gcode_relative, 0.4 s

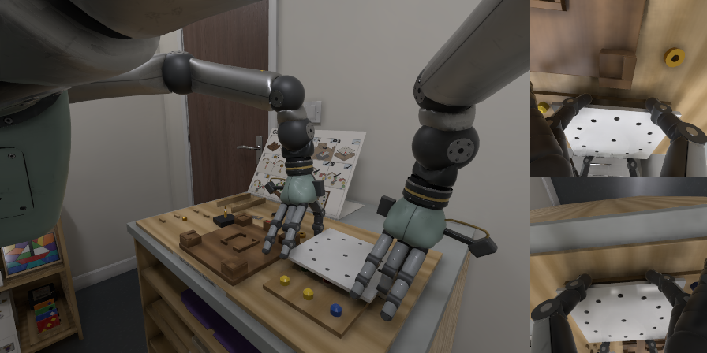R 519 -340 39, 0 17 -99, -100 1 1, 72, tips 0 -46 145, 23 103 129, 0 44 147, -23 103 129. L 518 -157 46, 0 -16 -99, 100 2 0, 72, tips 0 46 145, 23 -103 129, 0 -44 146, -23 -103 129. Base. Camera 93 -452 303, 69 69 -22, 71 -71 0

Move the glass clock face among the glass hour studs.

T1 G91 G1 X-0.5 Y0.0 Z-1.4 A-2.4 B-0.2 C-0.1 S72.8
T1 M100 (thumb) 0.0 1.1 -0.1
T2 G91 G1 X-0.4 Y-0.7 Z-9.0 A-2.7 B-0.2 C0.3 S74.5
